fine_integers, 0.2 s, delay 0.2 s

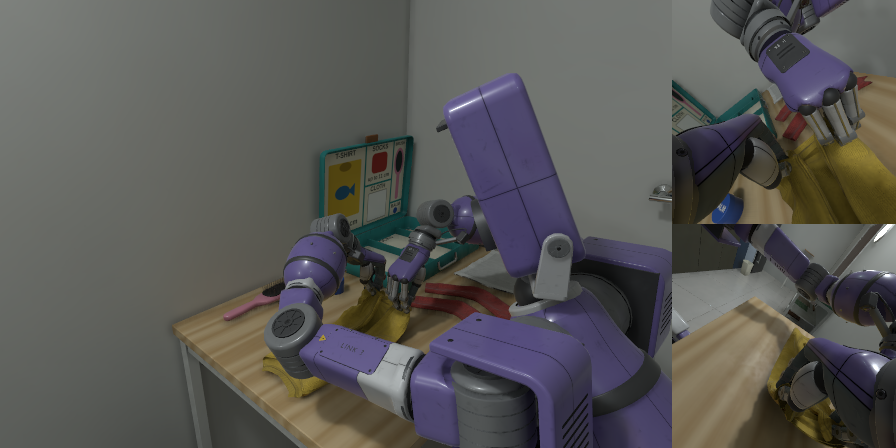R 455 -104 77, 0 2 -100, 1 100 2, 0, tips 13 48 121, 20 57 126, 3 57 126, -13 50 122. L 557 -95 78, 0 -8 -100, 1 100 -8, 0, tips 17 -47 120, 16 -60 125, 4 -55 124, -13 -53 122. Base. Camera -86 592 581, 71 -63 -33, -67 -74 -2
45472,-10393,7725,-97,-31401,-284,0,1309,4763,12073,2018,5691,12574,292,5677,12621,-1254,5014,12184,55678,-9522,7764,85,31357,-1193,0,1657,-4685,12038,1608,-6040,12540,382,-5536,12420,-1275,-5256,12201,0,0,0

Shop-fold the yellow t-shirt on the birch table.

45393,-9657,8735,-97,-31443,15,0,1925,7386,10562,1974,3424,11548,491,4277,11921,-1252,4933,12180,55719,-8818,8798,83,31374,-1326,0,1947,-7047,10673,2000,-3657,11542,452,-4698,12006,-1276,-5275,12201,-6,-4,-1
